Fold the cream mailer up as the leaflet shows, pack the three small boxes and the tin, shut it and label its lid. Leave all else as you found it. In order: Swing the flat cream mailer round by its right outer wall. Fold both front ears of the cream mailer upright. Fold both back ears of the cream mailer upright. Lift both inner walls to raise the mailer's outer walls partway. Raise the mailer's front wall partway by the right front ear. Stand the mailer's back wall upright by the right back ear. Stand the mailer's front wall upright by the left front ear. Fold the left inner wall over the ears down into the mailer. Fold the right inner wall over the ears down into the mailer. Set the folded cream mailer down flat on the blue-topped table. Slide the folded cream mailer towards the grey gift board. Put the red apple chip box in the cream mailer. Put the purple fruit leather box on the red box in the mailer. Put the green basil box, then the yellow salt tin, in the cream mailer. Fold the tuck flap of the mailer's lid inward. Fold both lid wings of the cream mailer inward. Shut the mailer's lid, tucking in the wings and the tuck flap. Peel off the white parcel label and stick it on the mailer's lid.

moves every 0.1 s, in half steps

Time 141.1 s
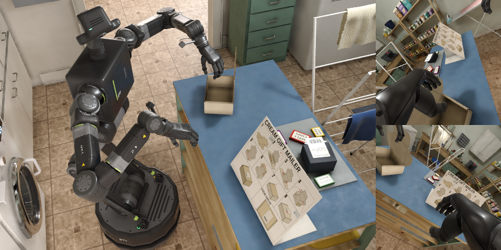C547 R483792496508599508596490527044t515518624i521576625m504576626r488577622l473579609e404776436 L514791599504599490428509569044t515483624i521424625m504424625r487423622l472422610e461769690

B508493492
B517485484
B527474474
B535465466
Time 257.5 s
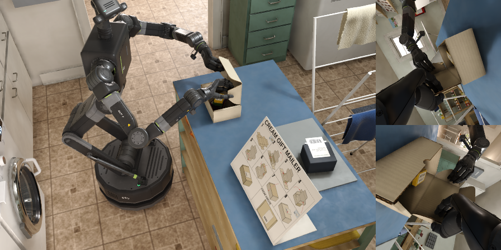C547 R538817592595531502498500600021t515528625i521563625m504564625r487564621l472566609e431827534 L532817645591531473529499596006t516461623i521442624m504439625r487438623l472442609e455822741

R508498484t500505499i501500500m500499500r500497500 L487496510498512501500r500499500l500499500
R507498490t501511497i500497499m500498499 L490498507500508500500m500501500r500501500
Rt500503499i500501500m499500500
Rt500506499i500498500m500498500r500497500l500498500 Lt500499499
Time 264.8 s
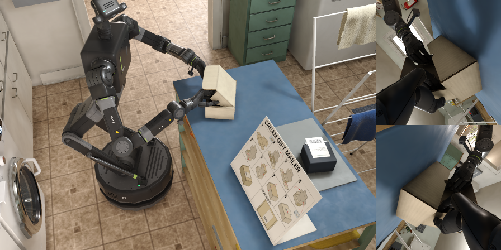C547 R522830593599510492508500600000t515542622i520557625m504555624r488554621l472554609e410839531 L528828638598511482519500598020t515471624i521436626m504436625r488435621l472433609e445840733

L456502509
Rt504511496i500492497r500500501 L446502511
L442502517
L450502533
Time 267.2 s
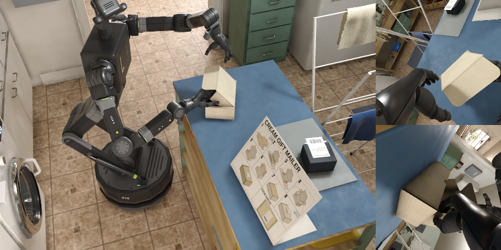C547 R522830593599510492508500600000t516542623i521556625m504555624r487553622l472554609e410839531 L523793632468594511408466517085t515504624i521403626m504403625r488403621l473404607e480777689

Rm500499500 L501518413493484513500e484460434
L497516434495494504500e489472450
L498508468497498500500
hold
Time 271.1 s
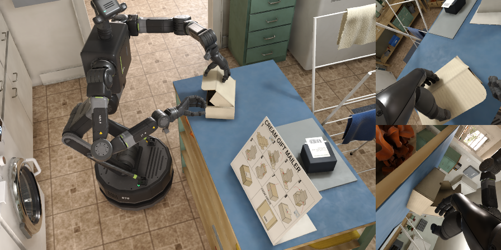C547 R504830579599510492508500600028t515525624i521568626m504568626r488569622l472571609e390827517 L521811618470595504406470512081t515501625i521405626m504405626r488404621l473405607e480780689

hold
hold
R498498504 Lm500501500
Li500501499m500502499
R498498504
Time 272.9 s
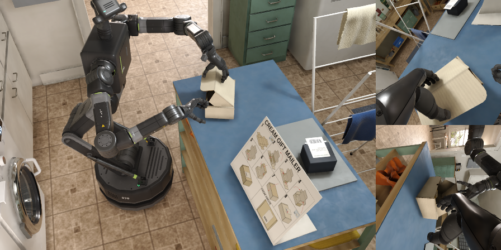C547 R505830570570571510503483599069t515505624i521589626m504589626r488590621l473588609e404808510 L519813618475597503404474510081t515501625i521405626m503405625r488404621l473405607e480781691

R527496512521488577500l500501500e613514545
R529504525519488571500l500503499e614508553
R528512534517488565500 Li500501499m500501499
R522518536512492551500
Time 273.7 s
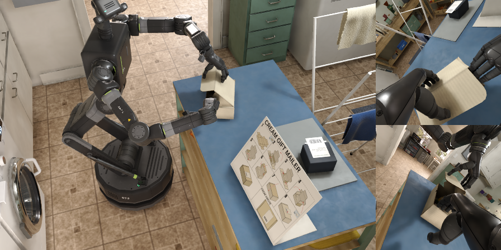C547 R511836579508594533509467594070t515505624i521589626m504589625r488590621l473592608e435812527 L519814618484599502402484511078t515499625i521407626m504406625r488409621l473408608e481783694

R498506504497500500500 L488516504497500470500t500494500i500505500m500502500r500503500l500502501
L494514502498500471500
R500506503 L498514501498500471500t500494500i500505500m500503500r500503500l500503501
Ri500500499 L500512503497500470500t500494500i500505500m500503500r500503500l500503500
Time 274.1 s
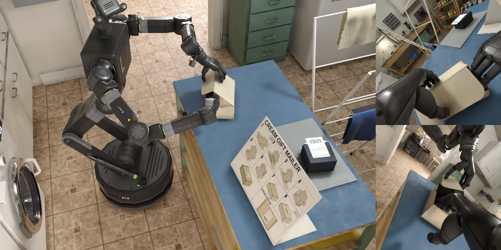C547 R511836579508594533509467594070t515505624i521590626m504590625r488590621l473592608e435812527 L518817618506600500401505511071t515496625i521410625m504408625r488412621l473410609e481786699

L500512503497500470500i500505500m500503500r500503500l500503500
L500514503496500468500t500494500i500505500m500503500r500504500l500503500
Rm499499500 L500516503496500465500t500494500i500505500m500504500r500504500l500503500e499512511
Ri500500501 L500518503496500462500t501494500i500505500m500504500r500504500l500503500e499512508
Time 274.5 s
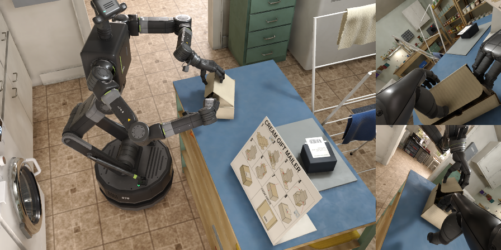C547 R511836579508594533509466594070t515505624i521589625m504590625r488590621l473592608e435812527 L519819618528596497405528510063t515491625i521415625m504412625r488417621l473415609e480789702

L500518503497500460500t501494500m500504500r500504500l500503500
L498520504496500462500t501494500i500505500m500504500r500504500l500503500
Rm500499500 L498520504498500464500t500494500m500504500r500504500l500504500
L500514503497498477500t500494500i500505500r500504500l500504500
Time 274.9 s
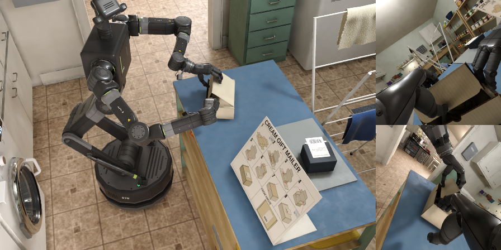C547 R511836579508594533509466594070t515505624i521590626m503589625r488590621l473592608e435812527 L519822618553585494416553510054t515487625i521419625m504417625r488421621l473419609e480793703

L500506503499498488500t500494500m500503500r500501500l499504500
Lt501494499i500505500m500503500
L502502503500500500500t501494499m500503500l500502500
Rm500501500 Lt501494499i500505500m500503500l500502500
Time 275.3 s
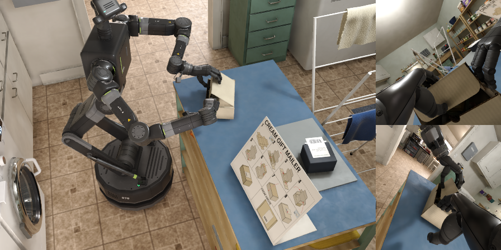C547 R511836579508594533509466594070t515505624i521590626m504589625r488590621l473592608e435812527 L519823618557582494418557509050t515485624i521421625m504420625r488421621l472423609e480794703

Ri500499500 Ll500502500
Rm501501500 L500502503t500496500i500503500m500501500l500501500
L500506503499498496500t500500501i500500499m500499500l500499500
L498510501500498493500t500499500i500501500m500502500l500495500
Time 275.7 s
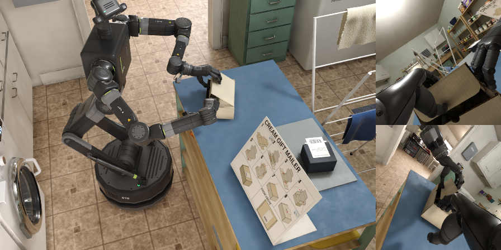C547 R511836579508594533509466594070t515505624i521590625m504589625r488590621l473592608e435812527 L519823618558581494419558508050t515486624i521421625m504420625r488421621l473424609e480794703

Ri501498500 L497514502
Rm500502501 L495512504t501496500m500501500r500504500l500501500
L494512505t501491500i500504500m500501500
Ri500498500 L491512505500500507500t501495500i500502500r500502500l500502500e500498500
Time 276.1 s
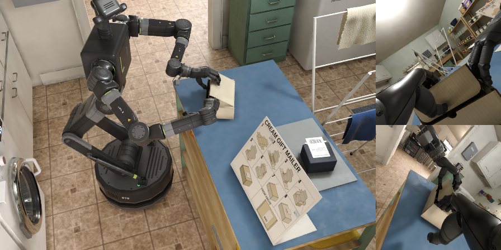C547 R511836579508594533509466594069t515505624i521590625m505588625r488590621l473592608e435812527 L518826618560580494420560508051t514486625i521421625m504420625r488422621l473423609e479796702

L486512505502500519500t500500499i500501500m500501500r500499500l500498500
Rm499503500 L484508505502500529500t500503500i500499500m500499500r500498500l500496500
L482508503502498536500t499503500i500499500m500499500r500498500l500496500
L481508505504500538500t500501500m500501500l500498500
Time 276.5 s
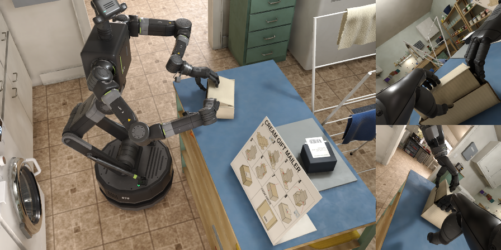C547 R511837579508594533509467594070t515505624i521590625m504588626r488590621l473592608e435812527 L515828619545589495411545509054t515487624i521418626m504417626r488421621l473420609e479796703

Rm499504500 L480508503504500535500t500501500i500501500m500501500r500499500l500498500
Ri500497501 L481512505503500530500t500506500i500496500m500497500r500493500l500493500e500496497
L484516502503500523500t500509500i500492500m500494499r500490500l500491499
R498498504i500496501 L490516503502500519500t500507500i500491499m500494499
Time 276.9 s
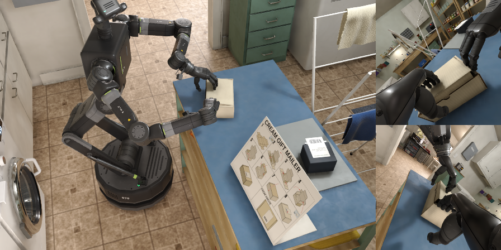C547 R511836579508594533509467594071t515505624i521590626m503590626r488590621l473592608e435812527 L510831619523597498403523510067t514494625i521412626m504411625r488413622l473411609e479795702

R498488504 L491514502501500517500i500495500m500496499
R494474499496510501500t500506500i500495500m501495500r500495500l500492501 L494514502501500514500i500499500
R488460491495528504500t500511500i500492499m501488499r500489500l500487501 L494514502500500510500i500502500
R481452485493546508500t500512500i500490499r500488500l500487501 L494504502499500506500t501500500m500501501
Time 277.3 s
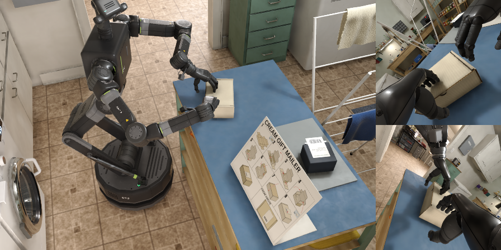C547 R510831578510595529521470593056t515512624i521582625m504584625r488583621l473582609e432810524 L509835619514599498402514510072t514496624i521410625m504407625r488410621l473410608e479797702

R472450486491558512500t500510500i500490500m500488500r500490500l500496500 L497486502m500502501
R462454494493564513500t501507499i500497500m500499500r500496500l500499500e437458448 L495464514500506500500m500503501
R454462503493566513500t500499500i500499500m500499500l500499500 L490438540500516503500m500502500
R446468511493564513500t500498500i500499500m500499500r500498500l500498500 L485430572500524503500
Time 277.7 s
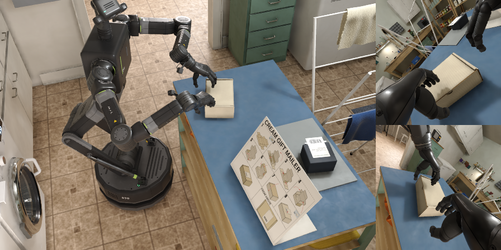C547 R502823576511598518562479575045t515518624i521576625m504579625r488577621l473578609e420803514 L508826624513599498402513517070t515496624i521411625m504410625r488410621l473410608e479794707

R442474519493564513500t501511498i500492499m500494499 L483440599497530502500m500501500e475470622
R440478521494562515500t500501500i500499500m500499500r500499500 L483460622498532504500e455480645
R445482517493556513500t500502500i500499500m500499500 L482478635498532504500e431492656
R459484512495544509500t499495501i500503501m500500501 L483490642498534504500e408498656
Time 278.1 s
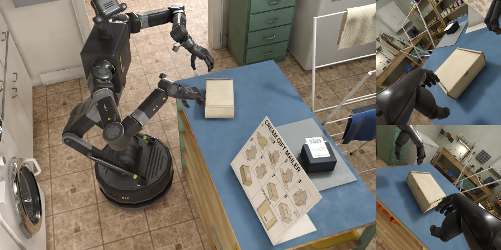C547 R491819579508599508589489544039t515521624i521574625m504576625r488575621l473577609e414796510 L504819649510599494408512538070t515496624i521411625m504410625r488410621l473410608e471790735

R478492507 L482496645498534504500e387498652
R492498503500506503500 L483498639498532504500e379494631
L485496628498528504500
R500498500 L488496595498520504500
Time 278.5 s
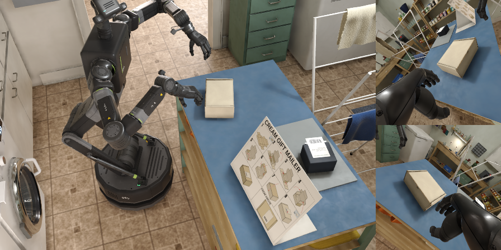C547 R489819580507599508592490539041t515519624i521575626m504575625r488575621l473577609e414796510 L501819676506599491418510557070t515496624i521411625m504410625r488410621l473410608e448789762

L495496549500510503500
L500498513
hold
hold
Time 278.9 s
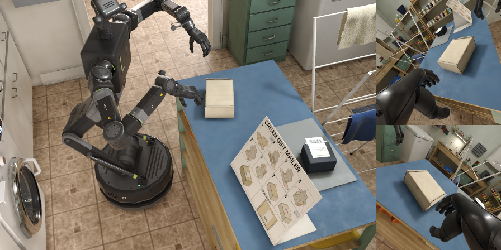C547 R490819580507599508592491539041t515519624i521575626m504575625r488575621l473577609e414796510 L501819679505599491420509559070t515496624i521411625m504410625r488410621l473410608e442788766

hold
hold
B500500501
B500498506
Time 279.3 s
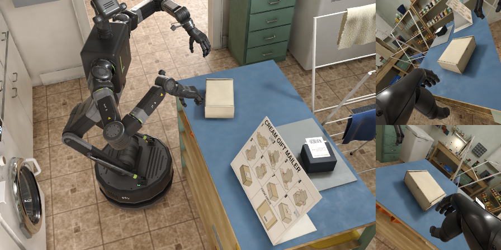C547 R490819580507599508592491539041t515519624i521575626m504575625r488575621l473577609e414796510 L501819680505599491420509559070t515496624i521411625m504410625r488410621l473410608e442788766

B499496514
B498493523
B498491530
B498488537
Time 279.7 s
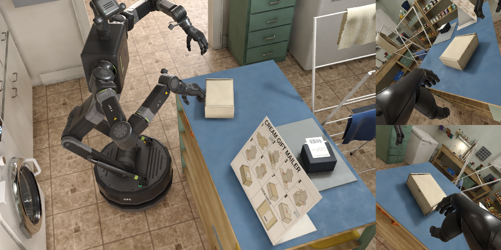C547 R493819585506599508588491546041t515519624i521575626m504575625r488575621l473577609e421796509 L497819685505599491416509553070t515496624i521411625m504410625r488410621l473410608e433788767

B497486545
L499498498 B497484552
B497482558
B496480564
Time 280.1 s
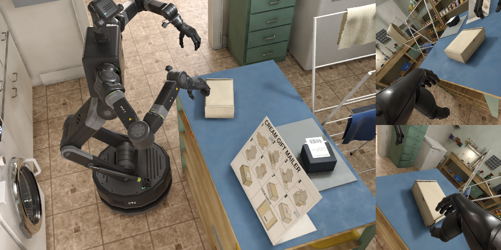C547 R499819596505599509580491559041t515519624i521575626m504575625r488575621l473577609e439796510 L487819695507599492408509539070t515496624i521411625m504410625r488410621l473410608e413788766

B496479569
B496478574
B496477575
B496475579
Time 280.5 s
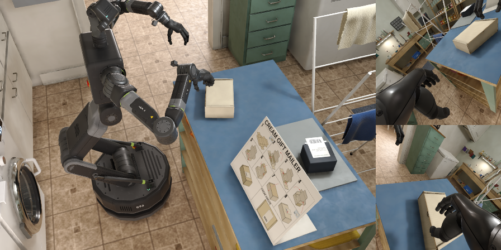C547 R504819612503599510565491576041t515519624i521575626m504575625r488575621l473577609e464796515 L470818706508599494402509517070t515496624i521411625m504410625r488410621l473410608e383788759

B496475582
B496474585
B496474585
B496474584
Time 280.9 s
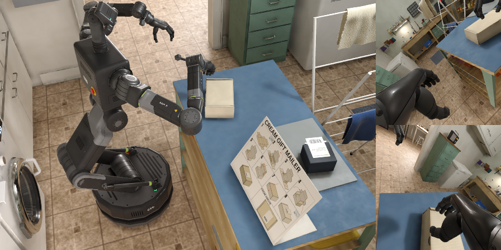C547 R505819631500599510544491589041t515519624i521575626m504575625r488575621l473577609e491796527 L449818714510599496401509492070t515496624i521411625m504410625r488410621l473410608e351788744

B496475583
B495475582
B496476579
B496476578
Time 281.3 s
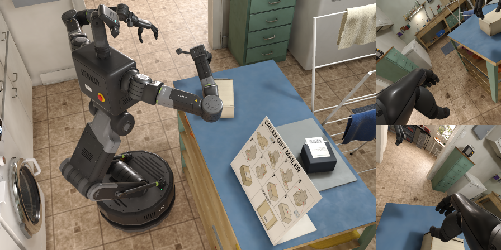C547 R502819648498599510524491597041t515519624i521575626m504575625r488575621l473577609e513796545 L430818717510599498405509471070t515496624i521411625m504411625r488410621l473410608e325788722

B496478573
B496479569
B497480563
B497482557
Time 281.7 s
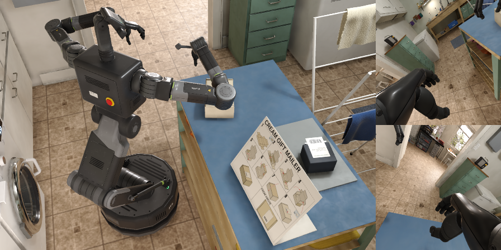C547 R496819664496599509501491600041t515519624i521575626m504575625r488575621l473577609e528796565 L410818715511599501414509451070t515496624i521411625m504410625r488410621l473410608e308788699

B497484553
B497487545
B497488538
B498491530
